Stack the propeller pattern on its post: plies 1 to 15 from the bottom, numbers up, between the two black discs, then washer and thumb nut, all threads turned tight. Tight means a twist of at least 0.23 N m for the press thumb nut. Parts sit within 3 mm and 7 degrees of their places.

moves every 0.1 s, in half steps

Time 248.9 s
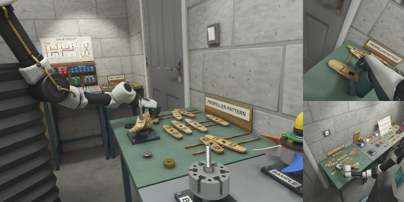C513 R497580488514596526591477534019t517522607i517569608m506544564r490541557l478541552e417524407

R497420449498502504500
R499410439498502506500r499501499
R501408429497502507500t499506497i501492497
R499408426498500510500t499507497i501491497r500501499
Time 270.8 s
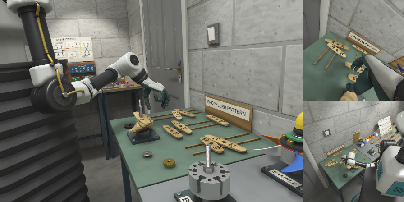C513 R503558462499599511598499520046t515516624i524577626m506577625r490540566l479539560e429528391

R500498506 B526510501
R501500513498500499500 B527510501
B519507502
hold
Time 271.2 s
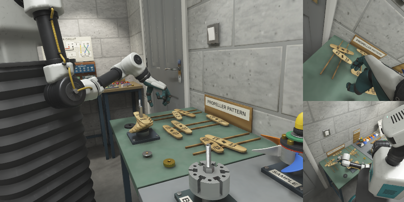C513 R505559475499600510598499520046t515516624i524577626m506577625r490540566l479539560e431528402

hold
hold
hold
hold
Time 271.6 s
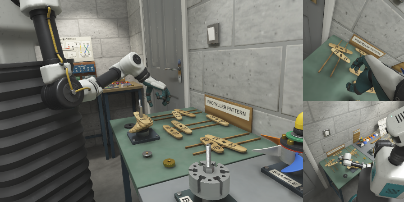C513 R505558471499599511598498520046t515516624i524577626m506577625r490540566l479539560e431528401

hold
hold
hold
hold
